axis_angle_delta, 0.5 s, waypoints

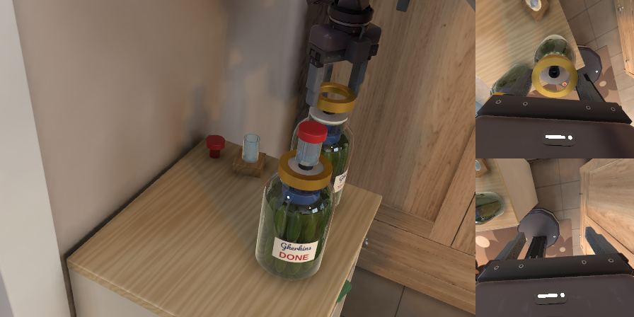R 391 -220 336, 1 -1 -100, 0 -100 1, 110. L 419 77 229, 0 0 -100, -51 -86 0, 78. Base. Camera 194 825 609, 39 -72 -57, -85 -52 8

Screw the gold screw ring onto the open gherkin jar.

right position: 0.0 0.0 0.0; rotation: -1.00 -0.03 -0.07 0.1
left position: 0.1 0.1 -1.1; gripper: 6.8
base: 0.0 0.0 0.0
